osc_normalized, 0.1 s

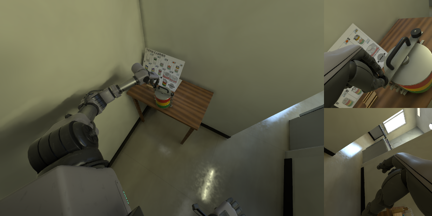R 363 -266 155, 25 -40 -88, 96 2 27, 96, tips 15 -12 123, 26 105 124, 5 106 125, -16 106 122, -40 102 103. L 493 587 210, 0 1 -100, -100 -4 0, 5, tips 15 -36 125, 21 -56 125, 5 -57 125, -11 -40 66, -27 -37 60. Base. Head 55 60. Camera 198 55 883, 28 41 -87, 82 -57 0

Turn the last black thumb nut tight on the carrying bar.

[0.000, 0.000, 0.000, 0.000, 0.000, 0.000, -1.00, 0.000, 0.000, 0.000, 0.000, 0.000, 0.000, 0.000, 0.000, 0.000, 0.000, 0.000, 0.000, 0.000, 0.000, 0.000, -0.001, 0.009, 0.001, 0.000, 0.001, -0.282, 0.83, 0.000, 0.000, 0.000, 0.000, 0.000, 0.000, 0.000, -0.007, -0.001, 0.000, 0.000, 0.000, 0.000, 0.000, 0.000, 0.000, 0.000, 0.000, 0.000, 0.000]
